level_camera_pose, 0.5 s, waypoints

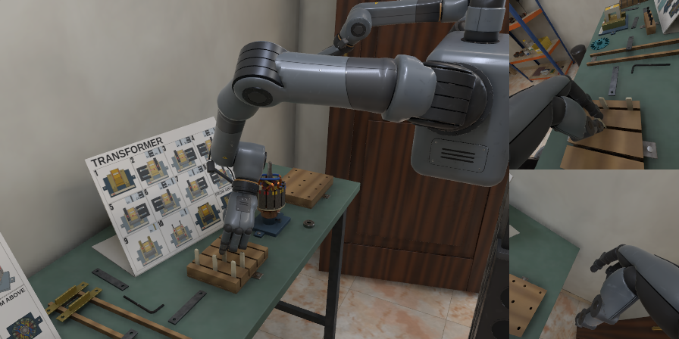R 210 387 1470, 0 100 0, -81 0 59, 50, tips 16 1 124, 28 91 126, 6 44 75, -13 40 66. L -70 635 926, -26 97 3, -7 -5 100, 0, tips 16 -37 124, 24 -52 125, 6 -43 74, -13 -40 66. Base. Camera 704, 0 42 91, 100 0 0
R553597618500600500419500559050t500500500i500500500m500500500r500500500 L482659481474597503493495600000t500500500i500500500m500500500r500500500 B500500500

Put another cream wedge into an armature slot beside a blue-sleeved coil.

R552597618500600500419500559050 L482655481475597503493495600000t502491497i499509496m500500495r500500495
